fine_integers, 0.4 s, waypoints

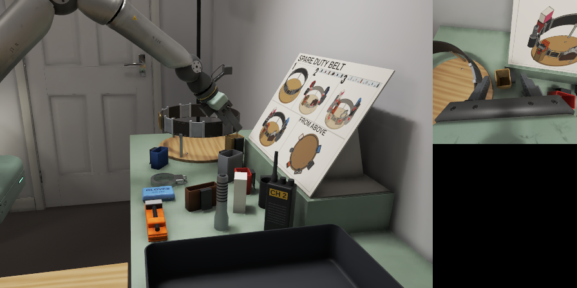R 742 144 143, 61 15 -77, 24 -97 0, 66. Camera 448 -888 434, 22 92 -32, 97 -23 2
74247,14404,14311,-28678,-3428,-10216,6562

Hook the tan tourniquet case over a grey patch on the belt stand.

75265,14717,11419,-28351,-4104,-10325,6562
